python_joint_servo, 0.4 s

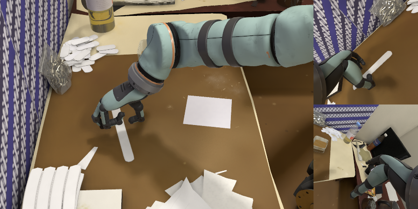R joints 60 19 -61 108 139 120 -145, 488 30 522, 0 0 -100, 100 0 0, 81, tips 13 -10 103, 18 89 104, 3 90 105. L joints 27 16 12 66 -7 -56 84, 495 445 293, 0 0 -100, -52 -85 0, 20, tips 13 -17 91, 14 -62 92, 5 -37 62. Torso joints 28. Camera 64 764 849, 52 -51 -69, -72 -69 -3
right.servo_j([1.054, 0.330, -1.068, 1.881, 2.418, 2.100, -2.525])
right.gripper.move(0.081)
right.move_thumb(0.013, -0.010, 0.103)
right.move_index(0.018, 0.089, 0.104)
right.move_middle(0.003, 0.090, 0.105)
left.servo_j([0.469, 0.284, 0.207, 1.150, -0.126, -0.969, 1.466])
left.gripper.move(0.020)
left.move_thumb(0.013, -0.017, 0.091)
left.move_index(0.014, -0.062, 0.092)
left.move_middle(0.005, -0.037, 0.062)
torso.move(0.028)

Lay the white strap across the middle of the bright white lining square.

left.servo_j([0.490, 0.287, 0.196, 1.064, -0.176, -0.903, 1.496])
left.move_thumb(0.013, -0.018, 0.091)
left.move_index(0.013, -0.062, 0.092)
